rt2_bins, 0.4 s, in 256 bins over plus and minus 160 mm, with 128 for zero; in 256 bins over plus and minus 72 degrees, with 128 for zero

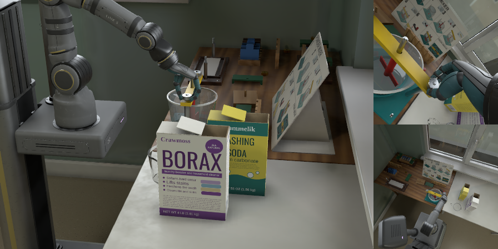R 419 -3 173, -1 0 -100, 100 8 -1, 19, tips 10 22 104, 19 55 105, 2 53 105. Base. Camera 681 -1574 821, -15 89 -42, 99 16 -1

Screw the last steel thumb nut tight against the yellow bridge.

0 129 128 129 129 128 81 241 128 128 128 128 127 127 128 128 128 128 128 128
